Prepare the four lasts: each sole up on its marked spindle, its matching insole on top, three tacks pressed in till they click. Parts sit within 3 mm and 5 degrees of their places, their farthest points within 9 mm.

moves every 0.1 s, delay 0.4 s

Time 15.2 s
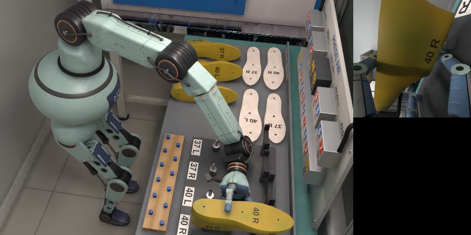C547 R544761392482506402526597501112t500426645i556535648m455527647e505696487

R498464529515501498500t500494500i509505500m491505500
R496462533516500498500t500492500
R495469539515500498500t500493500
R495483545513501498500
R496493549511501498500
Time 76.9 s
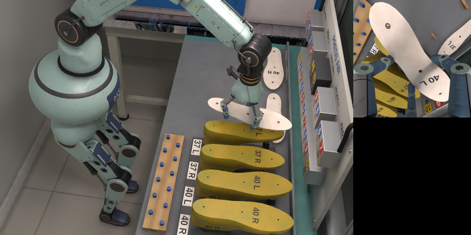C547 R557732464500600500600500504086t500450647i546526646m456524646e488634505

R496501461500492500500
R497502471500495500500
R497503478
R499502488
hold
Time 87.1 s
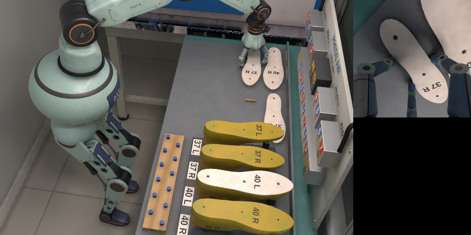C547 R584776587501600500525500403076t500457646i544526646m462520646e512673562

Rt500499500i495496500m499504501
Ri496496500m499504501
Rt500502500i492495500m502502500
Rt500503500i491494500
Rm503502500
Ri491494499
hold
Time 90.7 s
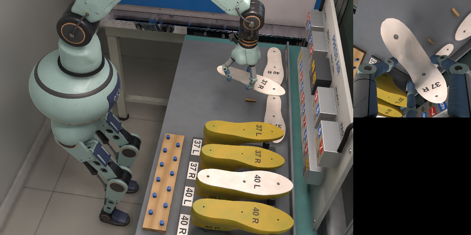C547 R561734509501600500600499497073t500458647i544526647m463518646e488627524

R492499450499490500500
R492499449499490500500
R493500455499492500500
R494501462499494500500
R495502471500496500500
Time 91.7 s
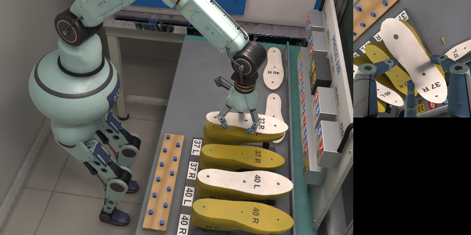C547 R552733457501600500595500531073t500458647i544526647m463518646e486634501

hold
hold
hold
R499503491
R497506480
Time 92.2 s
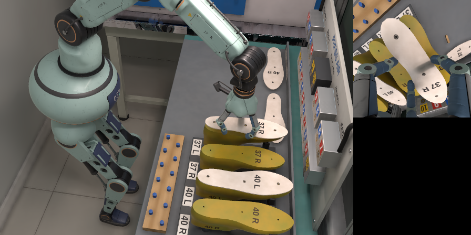C547 R552733454501600499595500531073t500458647i544526647m463518646e486635500

R496509471
R494512467
R495513470
R496512476
R497512486499500501500
R499511494
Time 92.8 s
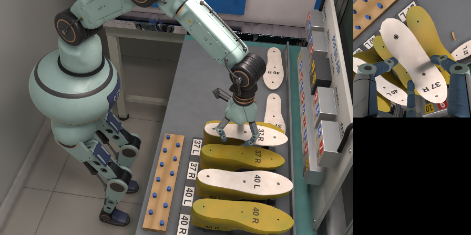C547 R550736447500600499595500531073t500458647i544526647m463518646e487638495

R500510498
R500508500
R500505500
hold
hold
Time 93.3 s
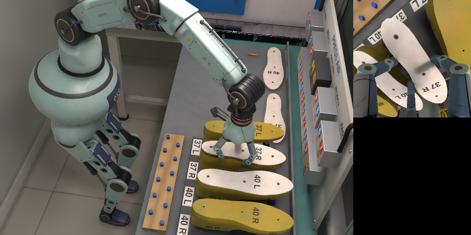C547 R548742436499600499595501531073t500458647i544526647m463518646e488646489

Rt500502499
Rt500499500i494496500m499504500
Rt500492500i500499500m494507500
Rt500488500i503501500m490509500
Rt500488500i503501500m491509500
Rt500493500i503502500m492507500
Rt500498500i502501500m497502500
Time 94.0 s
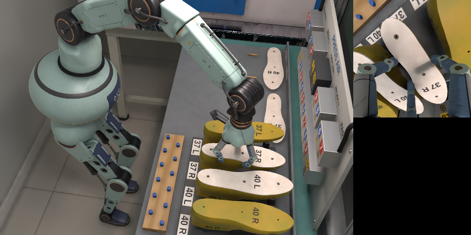C547 R548744436500600498595501531073t500458646i544526647m463518646e489646488

hold
R500499500m501499500
R500491501
R501483502
R502477507
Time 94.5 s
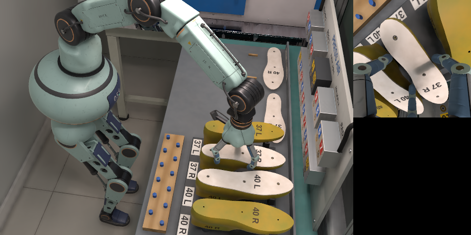C547 R548745436499600498595501531095t500445647i548528647m451528646e489647488

R504476515500502500500t500494500i505503500m495503500
R509483531500508500500t500480500i515509500m485509500
R513493544500514501500t500483500i515509500m485509500
R516499550499517501500t500489500
R517502552499518501500t500496500
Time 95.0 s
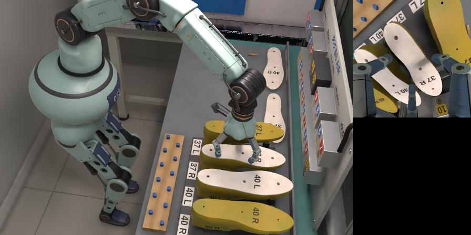C547 R549737438500600498595501530094t500445647i548528647m452528646e488643490

R518503552500518501500
R517503550500518501500
R517503550500518500500t500501500
R518504551499519500500t500501500
R519507551499518501500
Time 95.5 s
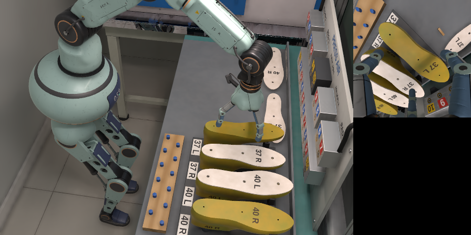C547 R557734463498600497600502503131t500426647i563537647m437537647e489636502

R520510549500517501500
R522513547500517500500
R522515546500517500500
R523517545500517500500
R524519544500516500500
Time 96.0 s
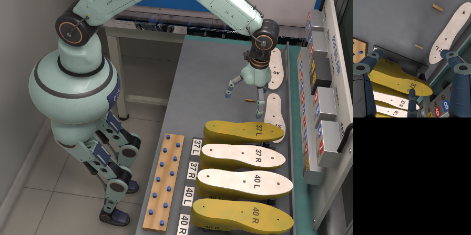C547 R567737491496600496595503469131t500426647i564537647m437537647e495637515

R524521544499516501500
R523522542499515501500
R523526537500514500500
R521529529500513499500
R514528515500508499500
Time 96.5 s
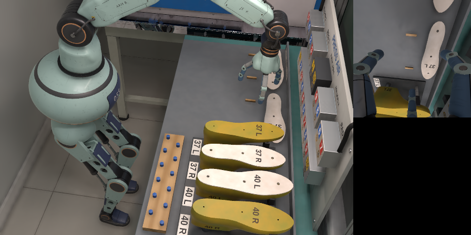C547 R580746516494600497580503441131t500426647i564537647m437537647e504647525

R508523504500504500500
R504513500
hold
R500500500500500499500
hold
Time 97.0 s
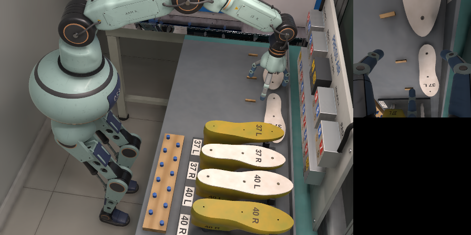C547 R590760530492600498566503425131t500426647i564537647m437537647e513666533

hold
R500508499
R500517499
R500521500501500501500
R500519500
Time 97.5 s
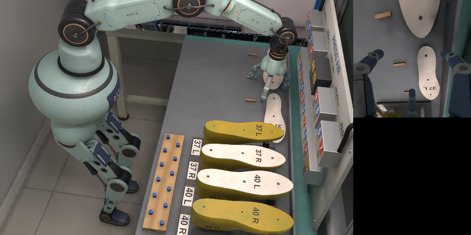C547 R591762530493600498565503424131t500426647i564537647m437537647e514669534

R499517500500500500500
R497513500
R493507500
R490502499
R488500499
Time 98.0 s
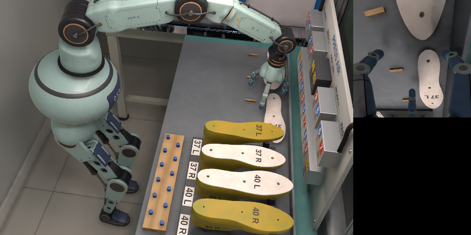C547 R591771530492600499565504424131t500426647i564537647m437537647e516675533

R487499499
R490496499
R494492499t500506500i495497500m505497500
R497485495t500512500i490494500m510494500
R500480488500501500500i490494500m510494500
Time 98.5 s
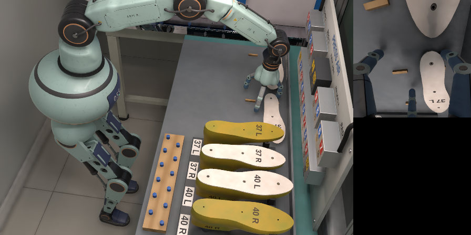C547 R586774530492600498565504424131t500426647i564537647m437537647e515671533

R505484478500506498500t500507500i496498500m504497500
R509492471500511497500t500504500i496498500m504497500
R510498468500513496500t500495500i496497500m505497500
R510500467500513496500t500505501i483490500m517491500
R509500471500512496500t500502500i499499500m501500500
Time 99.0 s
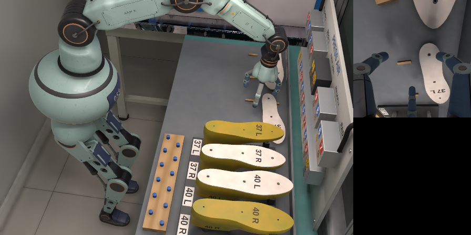C547 R584767526493600499563503423109t500437647i554532647m446531647e513664532

R508500477500510497500t500506500i496498500m503498500
R504500487500505498500t500500499i507504500m493504500
hold
hold
R500500501
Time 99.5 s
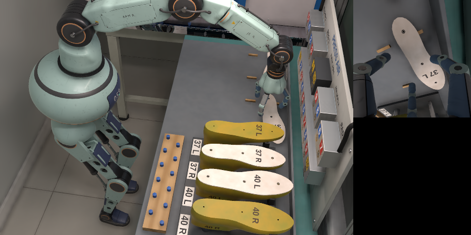C547 R589766510500600500544500410094t500441647i546526647m455526647e512665523

hold
hold
R501509503500502500500t500503500m501500500
R502517506500503500500t500502500i499499500
R502520505
R501518502500501500500
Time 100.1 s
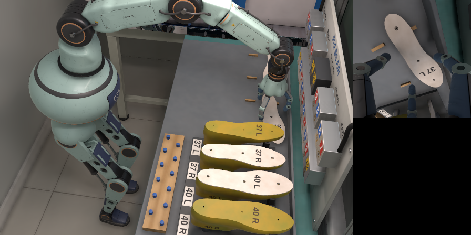C547 R590766508501600500542499409102t500441647i551529647m449529647e512666521

R501514500m500499500
R501510500
Ri501501499
R501501500
R501501500m501500500
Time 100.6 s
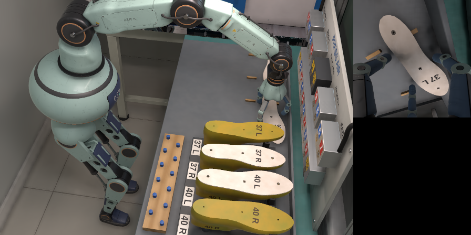C547 R591774510501600500539500408098t500443647i549528647m450529647e514672522

Rt500505500i497499500m504498500
hold
Rm504498500
Rt500502500i499499500m505498500
Rt500499500i497498500m503499500
Rt500503500i492495499m507496500
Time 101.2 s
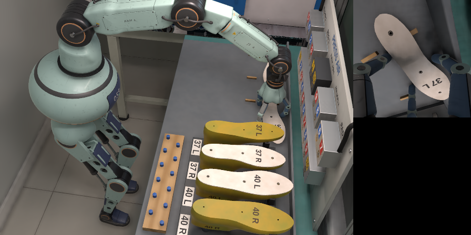C547 R591776510501600500539499408096t500444647i547527647m450528647e515673522

Rt500508499i488493498m512493499
Rt500510499i487493498m513492499
Rt500499500i504502500m501500500
Ri505503501
Rt500495501m498504501
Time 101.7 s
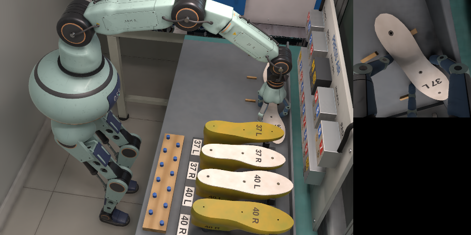C547 R591776509501600500539499408086t500448647i542524646m454526647e515674522

Rt500498500
Ri502502500m498503500
Rt500505500i497498500m504499500
Ri496498500m504498500
Rt500505500
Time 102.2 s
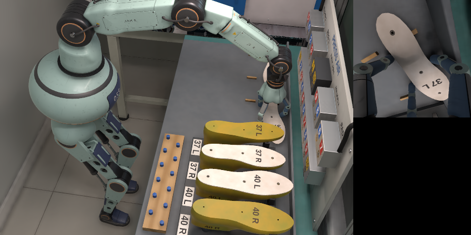C547 R591776510501600500539499408086t500448647i545526647m456525647e515674522

Rt500505500i496498500m505498500
Rt500505500i500501500
Rt500499500
Rt500502499i495497499
Rt500503499i494496499m506497499
Rt500504499i493496499
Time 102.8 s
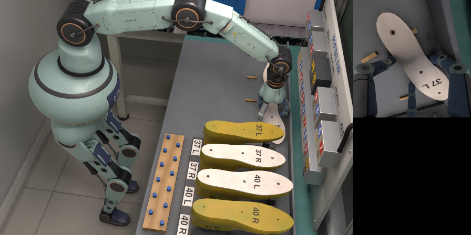C547 R591776510501600500539499408081t500454647i544525647m457524647e515674522

Ri494497500
Rt500503500
hold
Rm505499500
R499497500
R497491500
R494485501500499500500
R492483502500497500500m504501500
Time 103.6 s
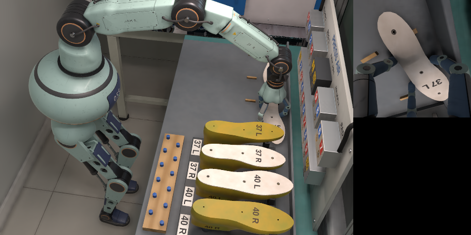C547 R591776510501600500539499408077t500457646i543525646m459522646e515674522

R490481504500493500500
R487477507500487500500
R484474508500484501500
R482473508500483501500m505501500
R482473507500483500500
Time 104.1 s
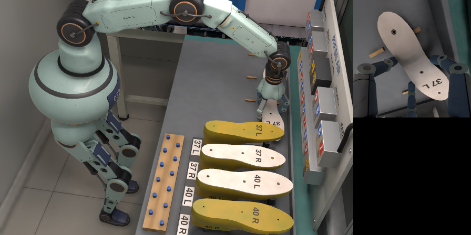C547 R589771510501600500541499409076t500457646i544525647m460522646e513667522

R482474504500482500500
R482474501500482501500
R482474498500483501500
R482475494500483501500
R481475491500482501500
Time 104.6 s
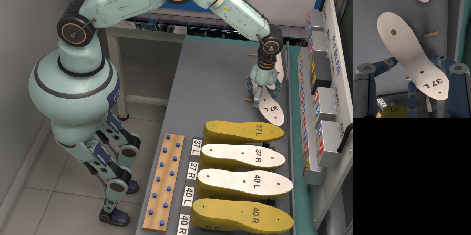C547 R580757514501600500565499424076t500457646i544525647m461523647e506650525

R482477489500483501500
R483479486500483500500
R485482484500483500500
R488485483500482501500
R490488481500482501500
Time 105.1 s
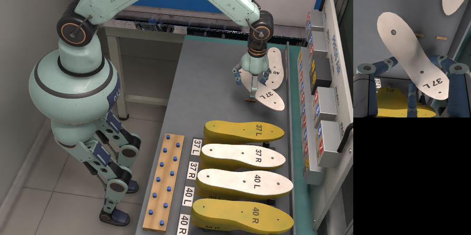C547 R570743512501600500587499450076t500457646i544525647m461523647e496636524

R492491480500483500500
R494495478500483500500
R496498477499483501500
R498499476499483501500
R499500476500483500500
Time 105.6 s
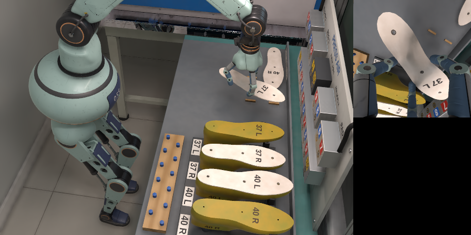C547 R562734503501600500598499482076t500457646i544525647m461523647e489628521

R498501476500483500500
R497501475499484500500
R497501476499488500500
R497503479500494500500
R498503485
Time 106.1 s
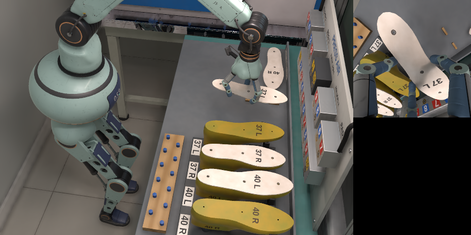C547 R560732491500600500599500515076t500457646i544525647m461523647e488629516

hold
hold
hold
hold
hold
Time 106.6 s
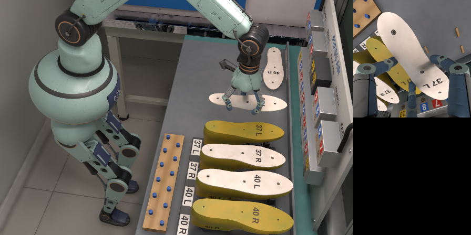C547 R558733479500600499595500532076t500457646i544525647m461523647e488631511

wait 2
R498503490
R496507479500500499500
R495510471501501499500
R494511468501501499500
R495512470
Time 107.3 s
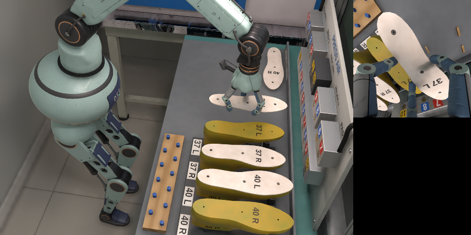C547 R558733479500600499595500532076t500457646i544525647m461523647e488631511

R496512476
R497512485
R499511493
R500510498
R500508500
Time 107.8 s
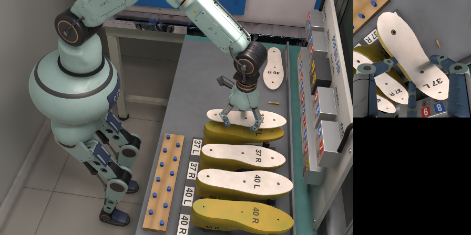C547 R555739464501600500595499531076t500457646i544525647m461523647e489635503

R499505500
R500502500t500501500m503500499
hold
R500501500
hold
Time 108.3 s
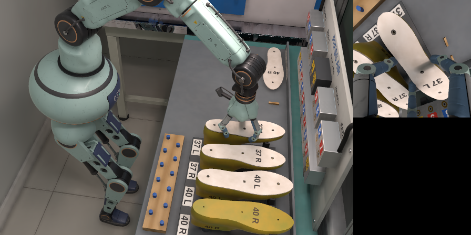C547 R555744460501600500595499531076t500457646i544525647m461523647e490639500

hold
Ri496498500m502500500
Rt500499500i500499500m501500500
Rt500498500i502501500m498501500
Rt500495500i504502500m496502500
Rt500489500i506504500m493505500
Rt500491500
Ri500501500m496502500
Ri497498500
R500495500
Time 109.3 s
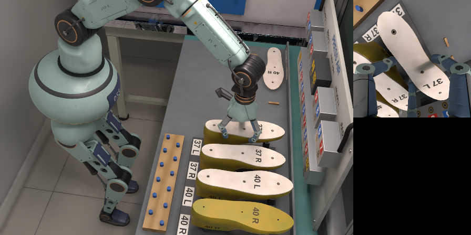C547 R555745460501600500595499531083t500454646i547527647m458524646e490639500

R500487500
R501480504500501500500i499500500
R503475511i499500500
R506478521500505500500t500488500i509506500m490506500
R509489532499512501500t500482501i517510500m483510501
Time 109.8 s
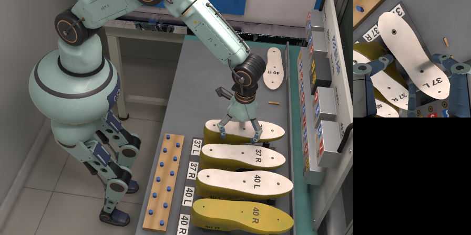C547 R555743460501600500595499531092t500447646i548527647m453527646e490639500

R512499538499517501500m485509500
R513502539499518501500t500489500
R513503539500519501500
R513504540500519501500
R515506542499519501500t500500499
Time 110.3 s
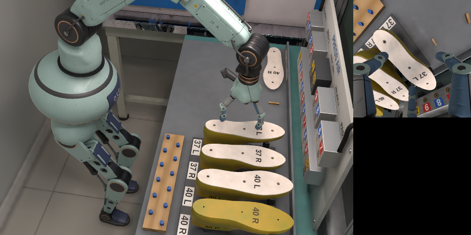C547 R558734471501600499598499519119t500433647i559534647m441534647e488633506

R517507545499519501500
R519509547499518501500
R520511548500517501500
R520513548500516501500
R520514547500516501500
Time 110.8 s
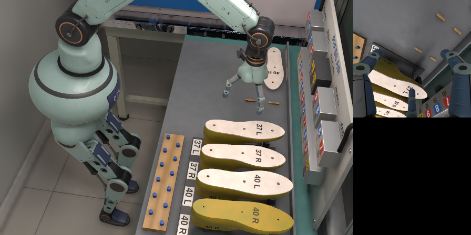C547 R565736491499600497599501487132t500425647i564537647m437536647e492634516

R521513547500515501500
R521513548499515500500
R521514548499515500500
R521514549500516501500
R521517545500515501500
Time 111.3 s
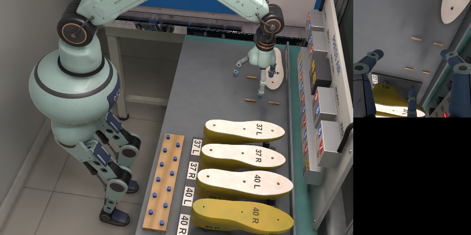C547 R577743520495600497588503453131t500426646i564537647m437536647e501642527

R521522538500513500500
R517525526500511500500
R511524511500507500500
R506518502
R502509499
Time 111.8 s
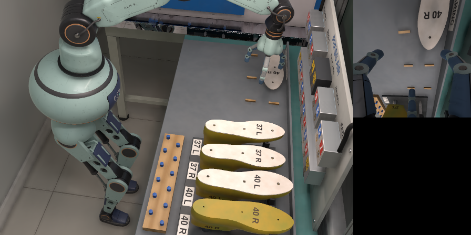C547 R588751545492600497571504430131t500426646i564537647m437536647e511658540

hold
hold
hold
B500501500
B500505500
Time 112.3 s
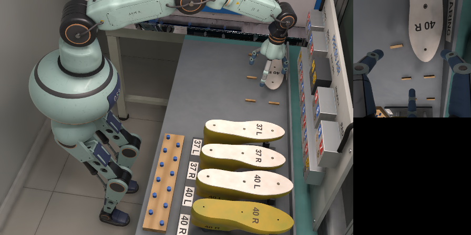C547 R593760550492600498565504424131t500426646i564537647m437536647e515673543

B500510500
B500515500
B500519500
B501523500
B501527501
B500531501
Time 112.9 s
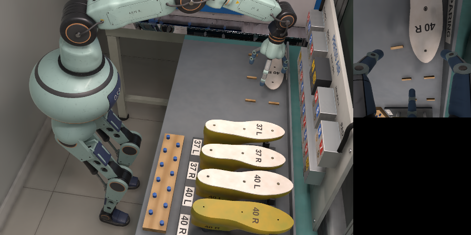C547 R593760551492600498565504424131t500426646i564537647m437536647e515672545

B500533500
B501535500
B501536500
R501500500 B501536501
B500536501
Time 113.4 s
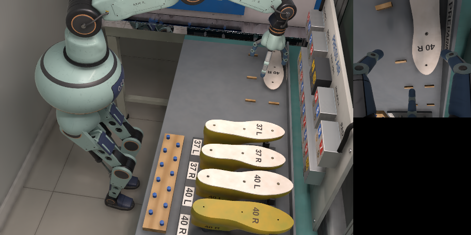C547 R596760565492600498565504424131t500426646i564537647m437536647e518672559

B500535500
B501534500
B501531500
B500528500
B500524500
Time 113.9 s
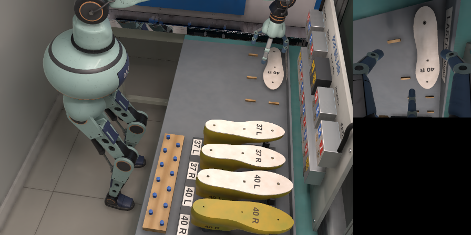C547 R599760585492600498565504424131t500426646i564537647m437536647e522672578

B500520501
B500516501
B501511500
B501506500
hold
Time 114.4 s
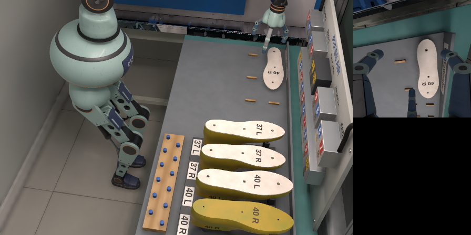C547 R602760601492600498565503424131t500426646i564537647m437536647e525672594

hold
hold
hold
hold
hold
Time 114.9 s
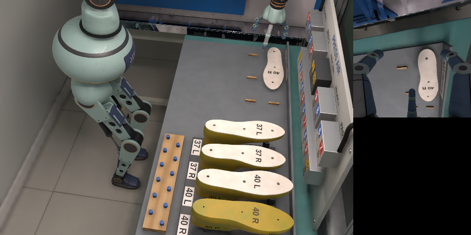C547 R603760607492600498565504424131t500426646i564537647m437536647e526672600

hold
hold
hold
R501500501
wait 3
R499510497
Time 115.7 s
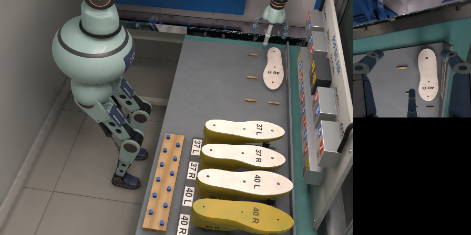C547 R603760606492600498565504424131t500426646i564537647m437536647e526672600

R499519495
R500522495
R500520497
R500520499
R499518500
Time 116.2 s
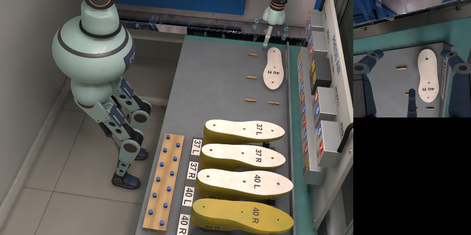C547 R603763606492600498565504424131t500426646i564537647m437536647e526673599

R497512500
R493506499
R490501499
R488500499
R488500500
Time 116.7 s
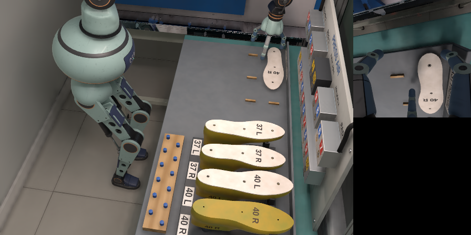C547 R603773605492600498565504424131t500426646i564537647m437536647e527680599

R487499500
R487500499
R488499498t500507500i495497500m505498500
R492494498t500511500i490494500
R498487498t500504500m504497500
